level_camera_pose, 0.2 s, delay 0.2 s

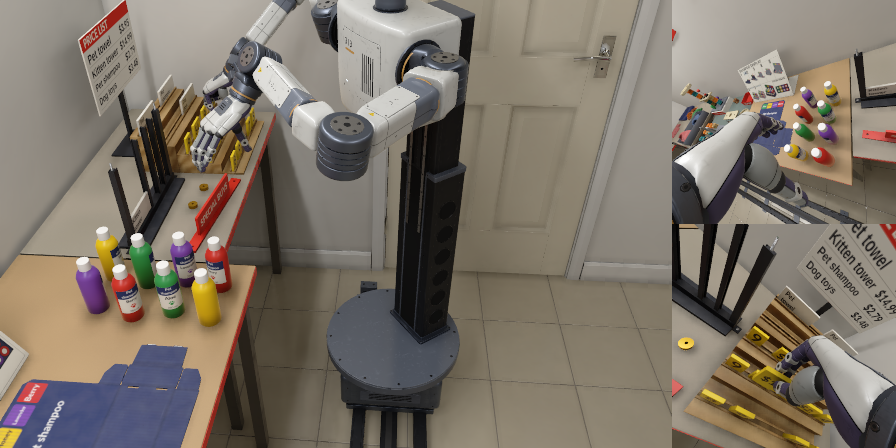R -392 903 1762, -1 100 3, -100 -1 10, 2, tips 15 37 124, 25 54 126, 6 54 126, -10 40 60, -20 39 55. L -267 707 1180, 0 100 0, 86 0 52, 96, tips 15 12 123, 21 -106 124, 4 -106 125, -13 -107 122, -28 -104 102. Base. Camera 1855, -1 61 79, 100 2 0
R402726691499600503400499510002t500500500i500500500m500500500r500500500l500500500 L433677545500600500586500552096t500500500i500500500m500500500r500500500l500500500 B500500500

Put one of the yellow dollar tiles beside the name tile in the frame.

R389713671499600506400498510000t503524490i497490496m499489494l501500500
